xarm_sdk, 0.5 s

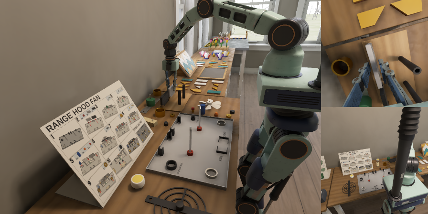R 593 -305 71, 0 0 -100, -100 -1 0, 28. Base. Camera 176 883 535, 35 -83 -44, -93 -37 -5
arm.set_servo_cartesian([592.9, -305.3, 70.7, 179.8, -0.2, -89.2])
arm.set_gripper_position(170)
base.move(0.0, 0.0, 0.0)

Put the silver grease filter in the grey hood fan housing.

arm.set_servo_cartesian([592.4, -305.6, 71.1, 179.8, -0.2, -88.7])
arm.set_gripper_position(0)
base.move(-0.1, 0.1, 0.0)
